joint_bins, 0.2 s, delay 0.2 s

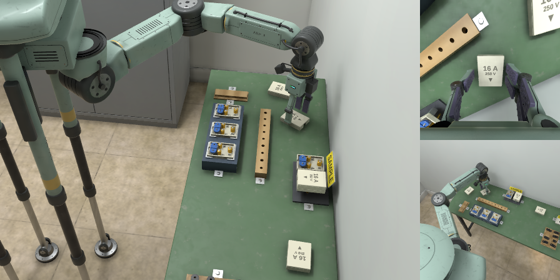R joints -47 96 89 82 -96 -92 7, 811 57 41, 0 0 -100, 68 73 0, 64. Torso joints 611. Base. Camera 502 -1036 993, 3 72 -70, 100 -4 1

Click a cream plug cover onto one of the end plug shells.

128 127 129 128 129 129 128 135 128 128 128 128
